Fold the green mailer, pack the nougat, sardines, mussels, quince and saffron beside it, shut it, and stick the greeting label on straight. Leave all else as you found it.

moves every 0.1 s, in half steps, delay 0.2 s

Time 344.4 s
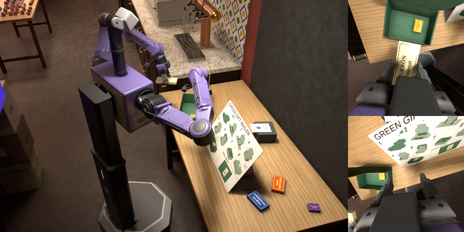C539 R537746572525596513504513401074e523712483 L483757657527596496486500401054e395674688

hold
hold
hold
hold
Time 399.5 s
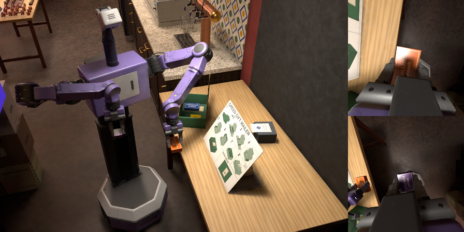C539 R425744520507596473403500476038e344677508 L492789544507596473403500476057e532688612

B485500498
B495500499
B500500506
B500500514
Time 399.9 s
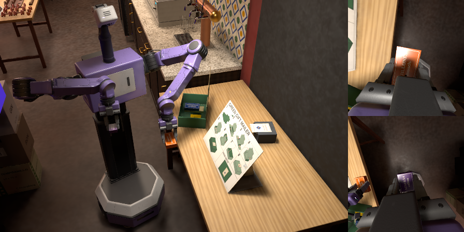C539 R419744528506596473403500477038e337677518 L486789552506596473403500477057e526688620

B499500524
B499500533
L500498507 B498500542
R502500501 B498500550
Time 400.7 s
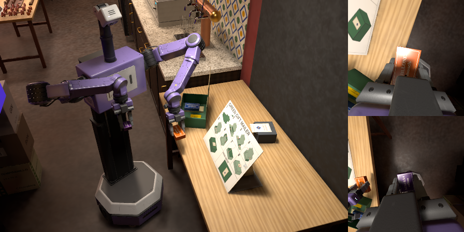C539 R437744533511596475409500459038e355677510 L498789570511596475409500459057e524688642

B496500579
B496500582
B496500585
B497500586
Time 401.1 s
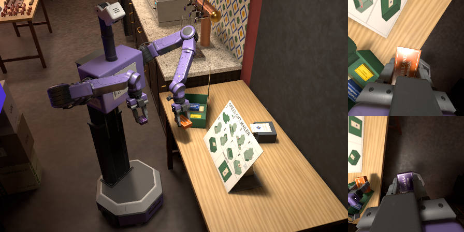C539 R456744545516596478420500440038e379677504 L507789594516596478420500440057e517688669

B497500587
R501500502 B496500586
B496500585
B496500583
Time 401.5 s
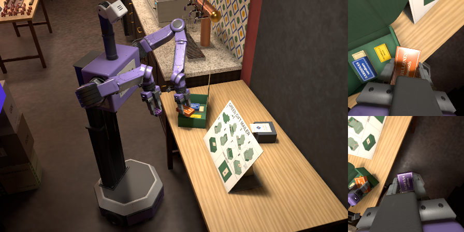C539 R473744561521596483437500422038e409677503 L510789622521596482437500422057e501688697

B497500579
B497500574
B497500569
B497500564
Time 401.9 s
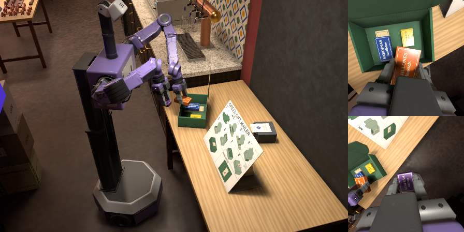C539 R484744581525596488457500410038e436677510 L507789649525596488457500410057e480688720

R498498498 B497500557
B498500549
B498500540
B499500532
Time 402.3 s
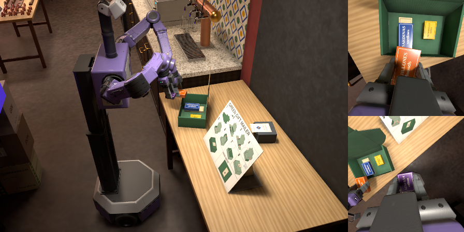C539 R489744597526596493474500403038e456677519 L500789668527596492474500404057e460688734

L500500496 B499500523
R498500498 B499500515
R499500496
L500498498
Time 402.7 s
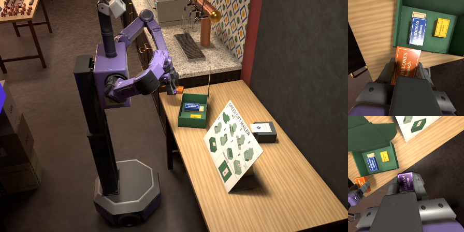C539 R491744606527596495482500402038e465677526 L495789676527596495482500402057e448688740

hold
hold
hold
hold
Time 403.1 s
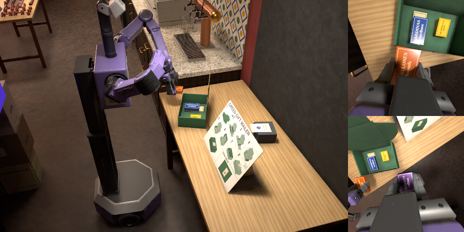C539 R491744605527596495483500401038e466677526 L495789677527596495483500402057e447688740

hold
hold
L537506481
L576514465500498500500
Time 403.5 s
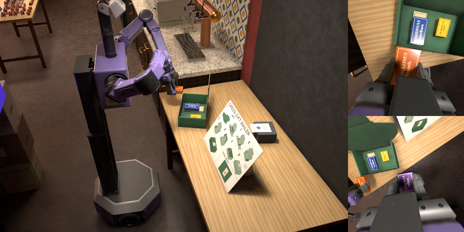C539 R491744606527596495483500401038e466677526 L495789677527596495483500402057e447688740

L605522451500496500500e573522432
L611522446e570532430
L609522446e563540431
L603520449500498498500e554542436
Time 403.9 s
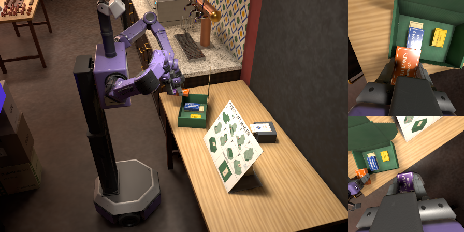C539 R491744605527596495483500401038e466677526 L508792671527596496484500401057e455690733

L570512466e538530451
L535504483498498498500
L509500495
hold
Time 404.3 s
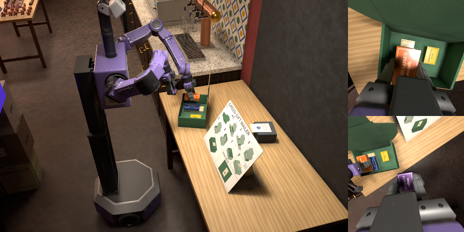C539 R491744605527596495483500401038e466677526 L524795663527596497485501401057e465697721

hold
R508522513 L500534500
R518544527 L500568500
R524562538500498500500 L500580500e519544483
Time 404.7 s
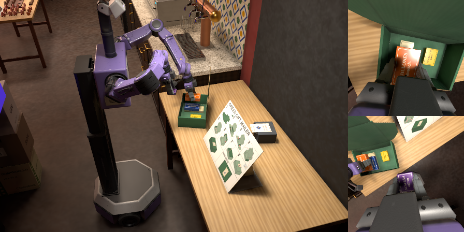C539 R491744606527596495483500401038e466677526 L524795663528596496486500401057e466697721

R528564543 L502562502500498500500e514538488
R526564542 L502536500
R524562540e545526547 L498520500
R524562540e543530547
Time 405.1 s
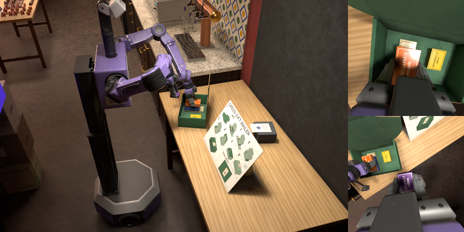C539 R495754612527596495483499401038e473678533 L525807663527596496486500401057e468703718

R524564540e541532549 L498504500500500500515
R526564540e539530551
R526564540500498500500e537534550 L500498500
R526564542 L500490500
